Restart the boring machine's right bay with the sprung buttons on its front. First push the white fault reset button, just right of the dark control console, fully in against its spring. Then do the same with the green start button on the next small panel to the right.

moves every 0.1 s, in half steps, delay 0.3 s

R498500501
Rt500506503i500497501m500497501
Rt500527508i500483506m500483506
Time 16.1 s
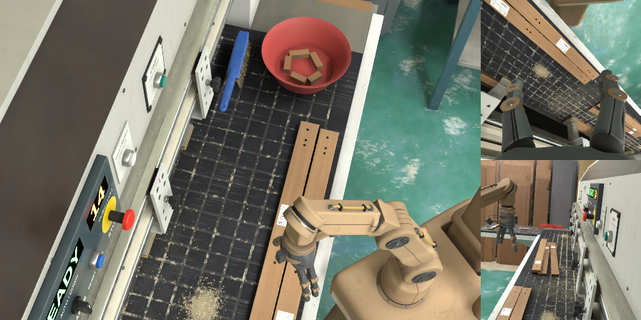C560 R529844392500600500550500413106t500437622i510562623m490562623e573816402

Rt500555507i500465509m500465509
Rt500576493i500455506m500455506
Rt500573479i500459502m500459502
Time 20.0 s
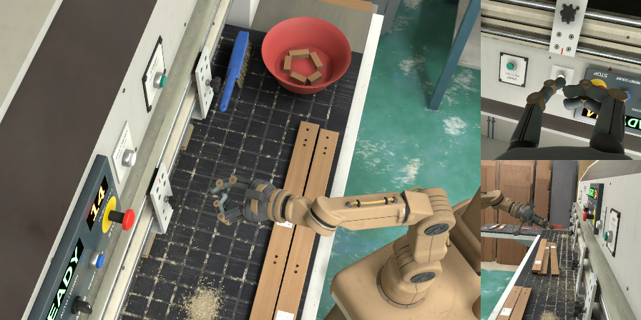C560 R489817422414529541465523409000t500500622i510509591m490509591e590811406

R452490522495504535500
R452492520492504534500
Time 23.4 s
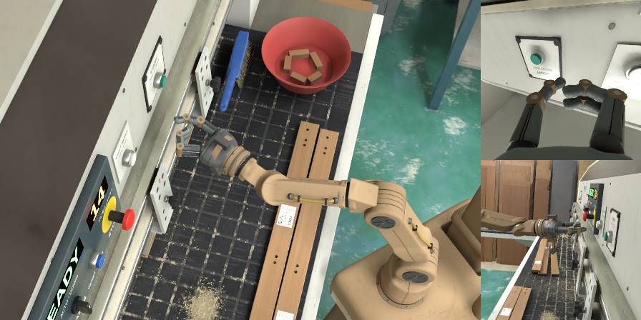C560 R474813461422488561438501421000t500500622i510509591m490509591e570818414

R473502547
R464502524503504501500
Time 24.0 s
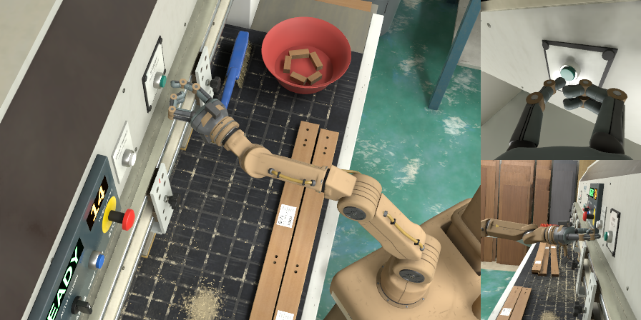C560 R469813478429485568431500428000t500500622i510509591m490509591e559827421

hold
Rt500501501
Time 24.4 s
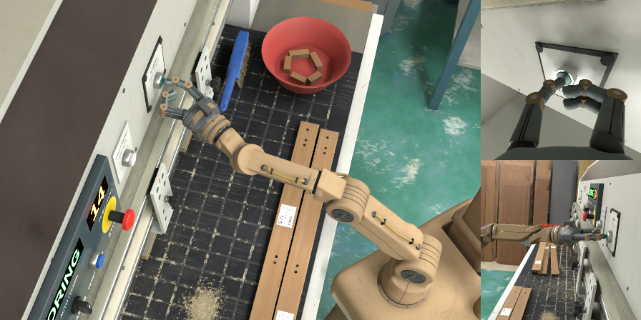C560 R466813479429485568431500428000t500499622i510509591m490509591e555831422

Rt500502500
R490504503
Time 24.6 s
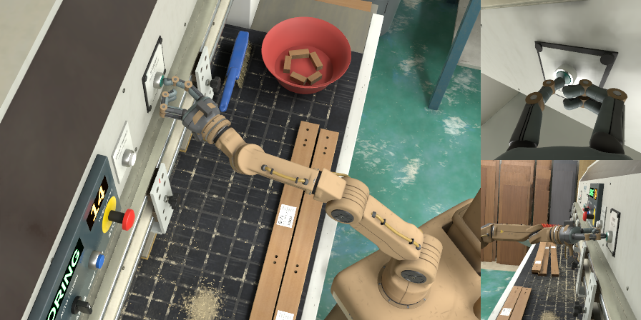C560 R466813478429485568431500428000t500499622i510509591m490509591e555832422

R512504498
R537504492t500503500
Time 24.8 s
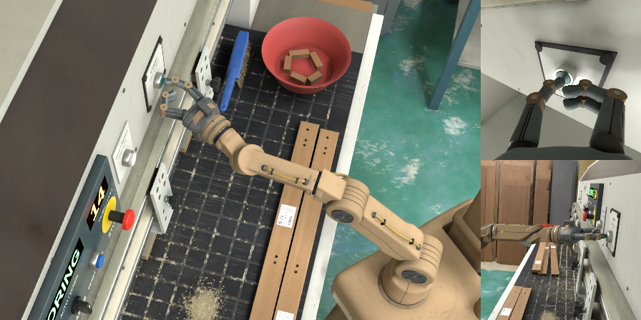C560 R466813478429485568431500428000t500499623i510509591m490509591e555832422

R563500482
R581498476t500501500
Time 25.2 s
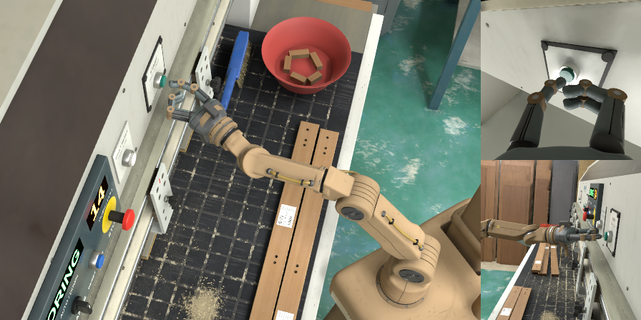C560 R474813477428485568431500428000t500501623i510509591m490509591e564822419

R563502482
R546502487
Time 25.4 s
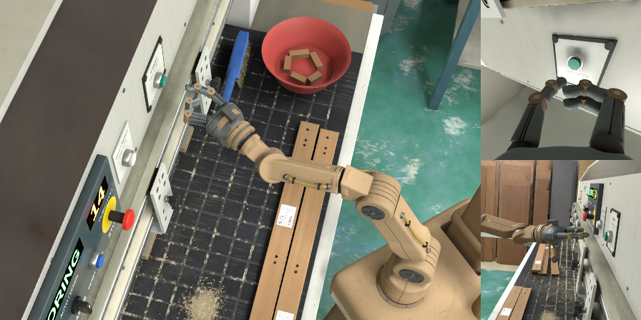C560 R483813474428484568431500428000t500501623i510509591m490509591e573817416

R523500494
R506500500
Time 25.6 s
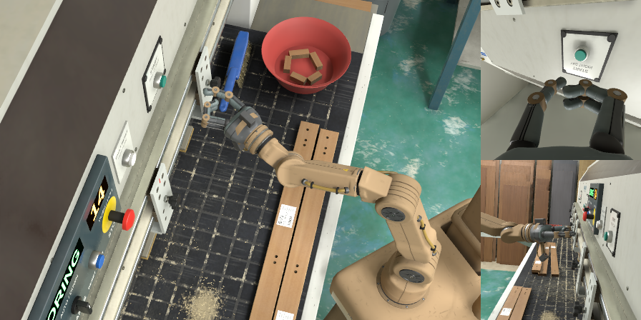C560 R491813472428484568431500427000t500500623i510509591m490509591e580814414

hold
hold
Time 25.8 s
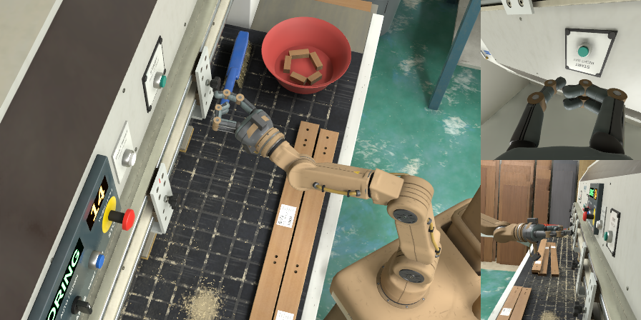C560 R494813471428485568431500427000t500500623i510509591m490509591e583813413

R497500499
hold
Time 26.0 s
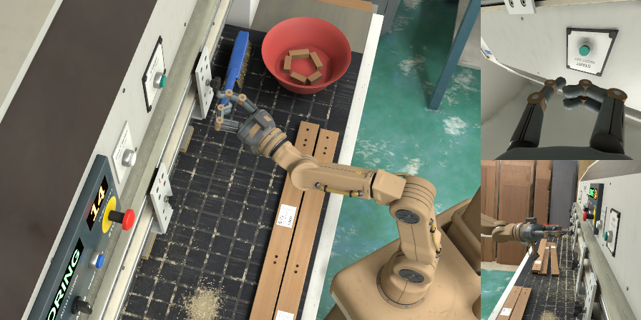C560 R494813471428485568431500428000t500500623i510509591m490509591e583813413

hold
hold
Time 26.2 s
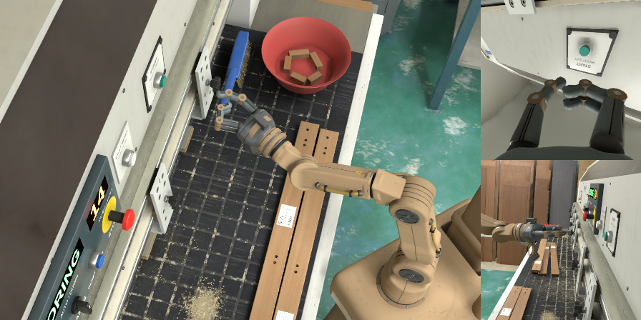C560 R494813471428485568431500428000t500500623i510509591m490509591e583813413

hold
hold
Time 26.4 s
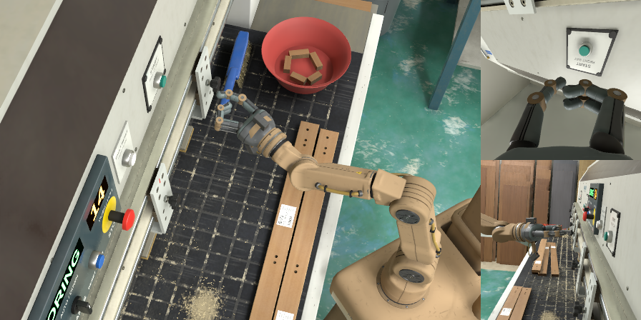C560 R494813471428485568431500428000t500500623i510509591m490509591e583813413

hold
hold
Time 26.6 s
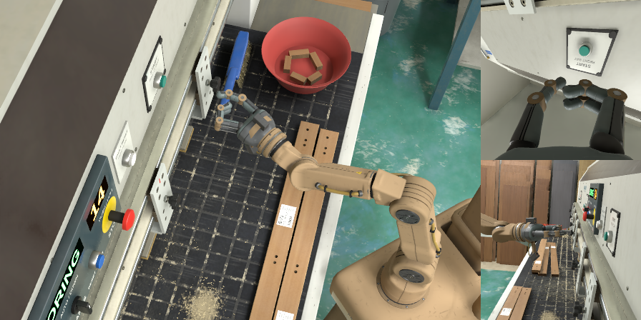C560 R494813471428485568431500428000t500500623i510509591m490509591e583813413

hold
hold
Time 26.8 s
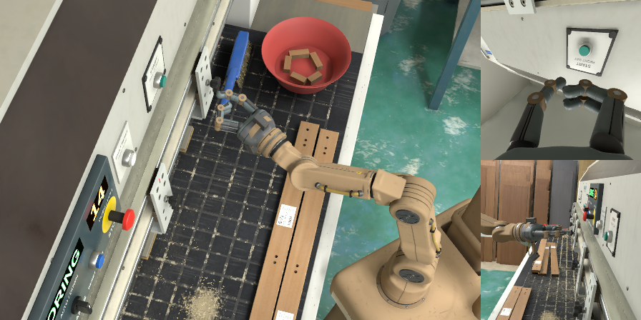C560 R494813471428485568431500428000t500500623i510509591m490509591e583813413

hold
hold
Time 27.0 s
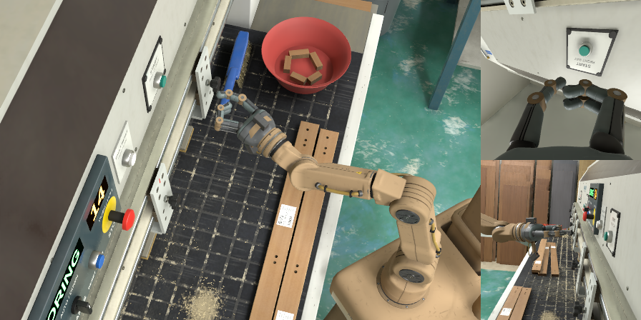C560 R494813471428485568431500428000t500500623i510509591m490509591e583813413

hold
hold
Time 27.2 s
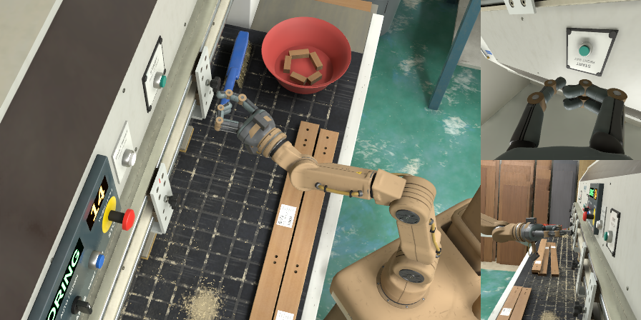C560 R494813471428485568431500428000t500500623i510509591m490509591e583813413

hold
hold
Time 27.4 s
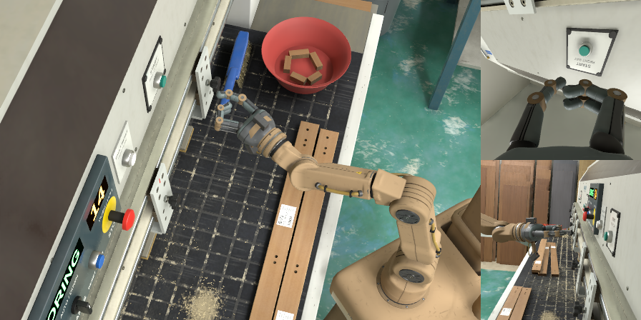C560 R494813471428485568431500428000t500500623i510509591m490509591e583813413

hold
hold
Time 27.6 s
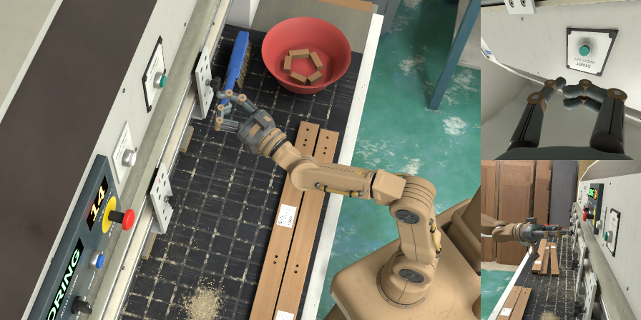C560 R494813471428485568431500428000t500500623i510509591m490509591e583813413

done
